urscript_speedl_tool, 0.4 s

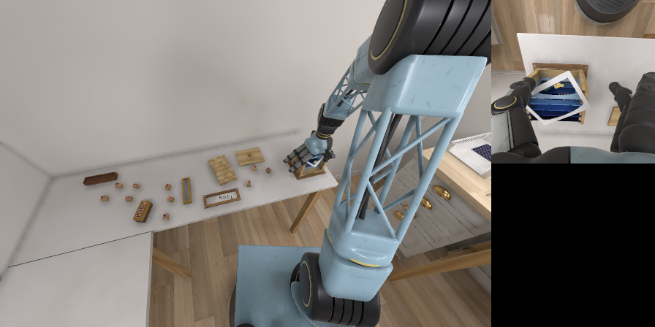R 328 690 568, 1 100 -1, -97 1 -25, 140, tips 0 -83 176, 30 122 160, 0 81 179, -30 125 157. Camera 825, 0 78 63, 100 0 0

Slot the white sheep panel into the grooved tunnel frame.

speedl(in_tool([-0.024, 0.000, -0.001, 0.00, 0.00, 0.00]), a=5)
rq_move(20)
set_thumb([0.000, 0.000, 0.000])
set_index([0.000, 0.000, 0.000])
set_middle([0.000, 0.000, 0.000])
set_ring([0.000, 0.000, 0.000])
